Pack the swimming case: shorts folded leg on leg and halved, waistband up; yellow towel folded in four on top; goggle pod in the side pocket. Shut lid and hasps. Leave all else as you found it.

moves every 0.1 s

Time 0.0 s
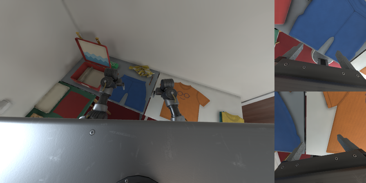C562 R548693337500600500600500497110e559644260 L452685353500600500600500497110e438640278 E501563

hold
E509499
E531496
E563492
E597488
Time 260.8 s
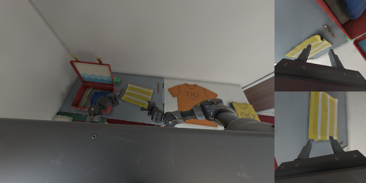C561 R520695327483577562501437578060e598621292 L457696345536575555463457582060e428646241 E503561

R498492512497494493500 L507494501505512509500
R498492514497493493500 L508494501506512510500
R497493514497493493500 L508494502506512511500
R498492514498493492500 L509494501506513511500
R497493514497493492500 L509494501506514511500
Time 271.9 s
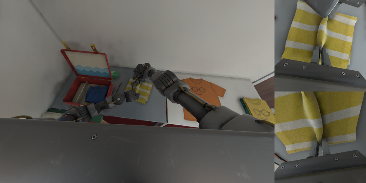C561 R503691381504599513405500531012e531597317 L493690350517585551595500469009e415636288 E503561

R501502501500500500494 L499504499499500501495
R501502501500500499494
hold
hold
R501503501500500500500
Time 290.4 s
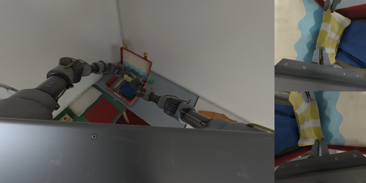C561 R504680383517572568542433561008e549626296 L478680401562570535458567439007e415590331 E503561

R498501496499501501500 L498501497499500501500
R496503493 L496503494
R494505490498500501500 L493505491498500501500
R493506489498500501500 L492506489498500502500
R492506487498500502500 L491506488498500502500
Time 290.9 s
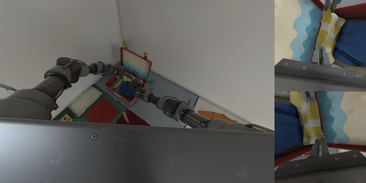C561 R502682380517573566543435562008e548627294 L476682398561572533457565438007e412590331 E503561

R491506486498500502500 L491507487498500502500
R491506485498500502500 L490507486498500502500
R490506485498500502500 L490507485498500502500
R490507485497500502500 L489506485498500502500
R490506485 L489506485497500502500
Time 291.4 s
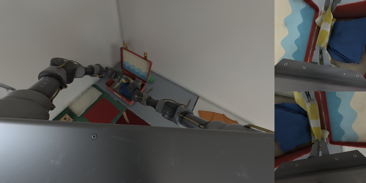C561 R497685373514576563545438565008e546629291 L471685391559575531455562435007e406589330 E503561

R491505486498501501500 L490505486e492494500
R492504487498501501500 L492504488498500502500e493495500
R493504489498500501500 L493503489e492496499
R494503490498500501500 L494503491498500501500
R497501494499500501500
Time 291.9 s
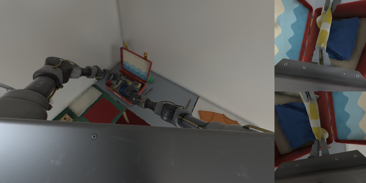C561 R493687367513578561546441566008e544630289 L467687386558576528454559434007e402587329 E503561

hold
L500500500500500501500
hold
L500500500
hold
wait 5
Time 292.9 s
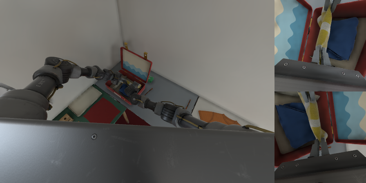C561 R493687367513578561546441566008e544631289 L467687385558577528454559434007e402587329 E503561

Re507497506
Re511495510
Re513494512
R499502498499500501500 L499501498
R497503495498500501500e505499503 L497503495499500501500
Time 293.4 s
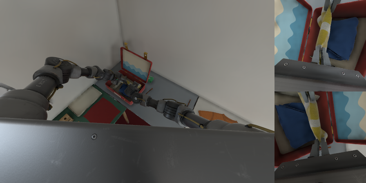C561 R493687367513578561546441566008e548629292 L467687385558577528454559434007e402587329 E503561

R494504491 L494505492498500502500
R494505490498500501500 L493506491498500502500
R493507489497500502500 L492507490498500502500
R493508489497500502500 L492508489497500502500e494505496
R492510488497500502500 L492510489497500502500e494506494
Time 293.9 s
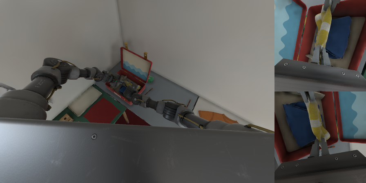C561 R490690363511581558547444568008e547630291 L463690381556579526452556432007e400588328 E503561

R492511488497500502500 L492510489497500502500
R493511489497500503500 L492511490497500502500
R494512489497500503500 L493512489497500503500
R494512490497500502500 L494513490497500503500
R494512491497500502500 L494512492497500503500
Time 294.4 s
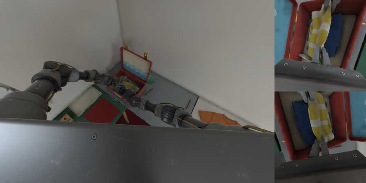C561 R486696357508583554549449571008e544632287 L460696375553582522450551429007e399591326 E503561

R495512491497500502500 L494511493497500502500
R496511492497501502500 L495511493497500502500
R497509494497501502500 L496510494
R497508495 L497509495498499502500
R498506497 L498506498
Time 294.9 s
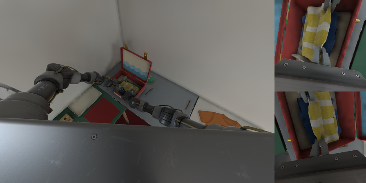C561 R484701354506586551551454572008e541633284 L458701372551584518449547427007e400594325 E503561

Re501500502
hold
R501499500499500501500
R500500499
hold
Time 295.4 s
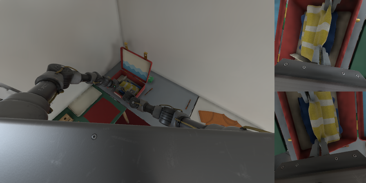C561 R484702354505586550551454573008e542633284 L458702372550584518449546427007e400594325 E503561

hold
hold
hold
Re504497506
R500500499500500500500 L499500499
R499504498501500499500e502496507 L498505497501500500500
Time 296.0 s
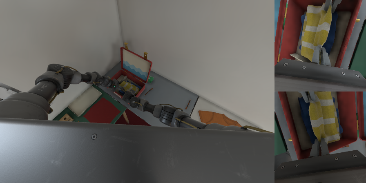C561 R483702354505586551551454573008e543632286 L457702372550584518449546427007e400594325 E503561

R497509495502500498500e496498502 L496510495502500499500
R497508496502500498500e495498501 L496509495502500499500
R498503497e497500499 L498503498501500499500
Re500500499
L500500500
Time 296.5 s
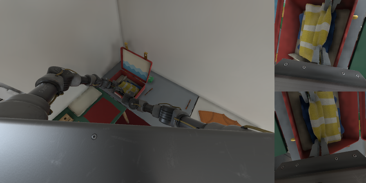C561 R483704353507585553550451571008e541631287 L457704371552583520450549428007e399596323 E503561

hold
hold
R500500499500500500522 L499500500500500500523
hold
L500500500
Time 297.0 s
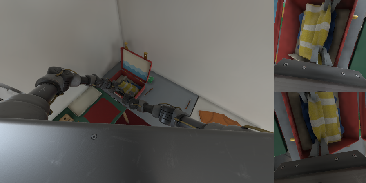C561 R483704352507585553550451571011e541631286 L456705371552583520450549428020e399597323 E503561

hold
R500500500
hold
hold
hold
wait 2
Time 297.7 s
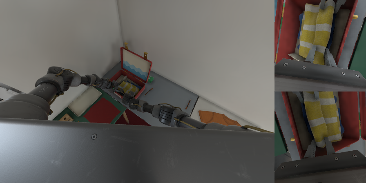C561 R483704352507585553550451571030e541631286 L456705371552583520450549428030e399596323 E503561

R498491494 L495492498
R496481487 L490484497
R496474482 L485477496
R499473482 L484476494
R504473486500499502500 L485475492500498501500
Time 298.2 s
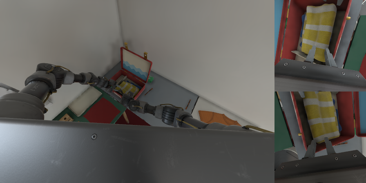C561 R481696347507585553550451572030e546632287 L451697369552583520450549428030e391590323 E503561

R509474489501498504500 L489476489499495501500
R515475491502498505500 L491476488498492502500e479478497
R518474491502498506500 L492476487497490502500
R521475491502498507500 L493477486497489503500
R524475491502498507500 L493478485497488503500
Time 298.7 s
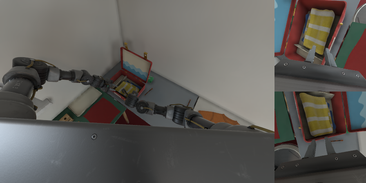C561 R488683341498584555552454572030e562633287 L446685363546585524459545421030e380580321 E503561

R529478492502497507500 L495479485497488503500
R532480495501497506500 L496482485497488503500
R535484498501498506500 L499484485497489503500
R536487500502498506500 L501486485497490503500
R536491502502498506500 L503490487498491502500
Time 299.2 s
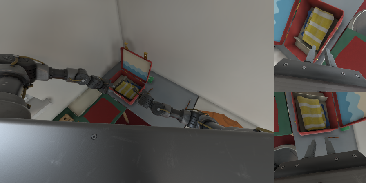C561 R504673339486581557554458573030e582636278 L445677356536589528473539412030e374574319 E503561

R536493504502498505500 L503492488498491502500
R533496505501498504500 L504495488498492502500
R529498506501499504500 L504496490499494502500
R519499504 L503499494
hold
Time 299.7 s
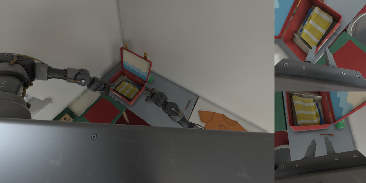C561 R519672341479579557555461574030e583643255 L446674351530590530483537408030e375573320 E503561

R502500502501500500500
L500500500
hold
R500499499
hold
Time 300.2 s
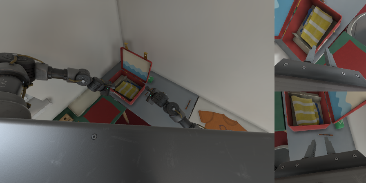C561 R519671341479579558555460574030e585642255 L446674351530590530483536408030e375573319 E503561

L500500500
B500500496
B500500489
B500500479
B500500471
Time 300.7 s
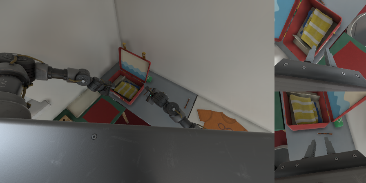C561 R519671341479579558555460574030e585642255 L447674351530590530483536408030e376573319 E503561

L502500500 B500500462
R502500500 B500500455
B500500448
B500500442
L501499500 B500500435
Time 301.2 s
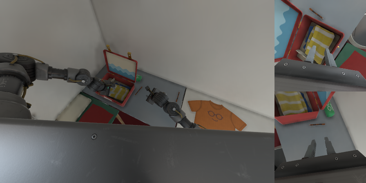C561 R520671341479579558555460574030e585642254 L447674351530590530483536408030e376573319 E503561

B500500430
B500500426
L501500500 B500500423
R501500499 B500500420
B500500415
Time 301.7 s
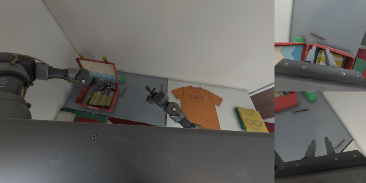C561 R520671341479579558555460574030e585642254 L447674351530590530483536408030e376573319 E503561

B500500415
B500500415
B500500416
B500500415
B500500418
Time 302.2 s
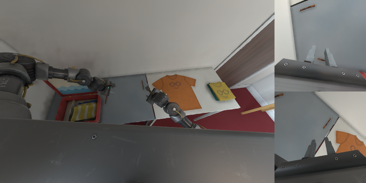C561 R520671341479579558555460574030e585642254 L447674351530590530483536408030e376573319 E503561

B500500420
B500500425
B500500429
B500500436
R499500500 B500500441
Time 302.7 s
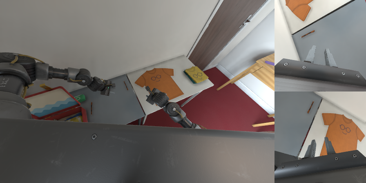C561 R520671341479579558555460574030e584642254 L447674351530591530483536408030e375573319 E503561

B500500446
B500500454
L499500500 B500500462
Le501496502 B500500470
B500500479
